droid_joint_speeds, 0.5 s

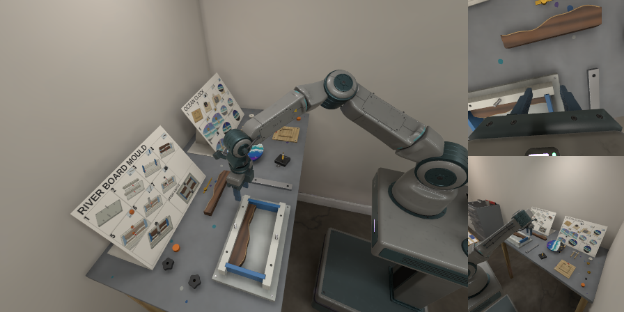R joints 13 60 64 79 126 -73 55, 622 223 90, 0 2 -100, -1 -100 -2, 56. Torso joints 520. Base. Camera 384 656 704, 38 -65 -66, -90 -43 -9

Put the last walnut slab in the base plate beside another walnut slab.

[-0.10, 0.07, -0.20, -0.42, 0.12, -0.07, 0.85, 0.49, 0.002, 0.000, 0.000, 0.000]
